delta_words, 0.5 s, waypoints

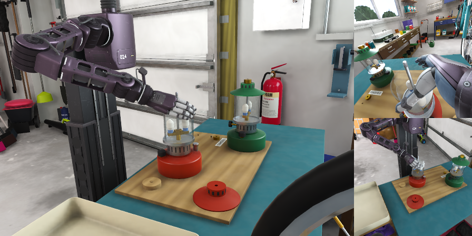R -3 230 897, 48 61 63, 80 -1 -60, 81, tips 13 -21 98, 18 99 98, 4 100 99, -11 101 96, -24 98 78. Base. Camera 1281, -1 28 96, 100 4 0

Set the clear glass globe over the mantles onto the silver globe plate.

R left 8 up 31 near 20 tipnear 1 cw 2 close 1t500502500i500500500m500500500r500500500l500500500 B500500500
